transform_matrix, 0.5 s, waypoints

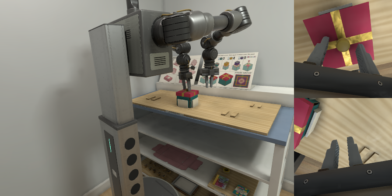R 533 -130 167, 0 0 -100, 79 -62 0, 18. L 474 10 144, 12 -4 -99, -35 -94 0, 54. Base. Camera -465 -725 416, 59 76 -27, 78 -62 -8
right matrix: 0.617 0.787 0.000 0.533 0.787 -0.617 0.000 -0.130 0.000 -0.001 -1.000 0.167; gripper: 0.018
left matrix: 0.930 -0.345 0.122 0.474 -0.343 -0.938 -0.043 0.010 0.130 -0.001 -0.992 0.144; gripper: 0.054
base: 0.000 0.000 0.000

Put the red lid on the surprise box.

right matrix: 0.616 0.787 0.000 0.533 0.787 -0.616 0.000 -0.130 0.000 0.000 -1.000 0.167
left matrix: 0.930 -0.345 0.123 0.473 -0.343 -0.938 -0.044 0.010 0.131 -0.002 -0.991 0.231
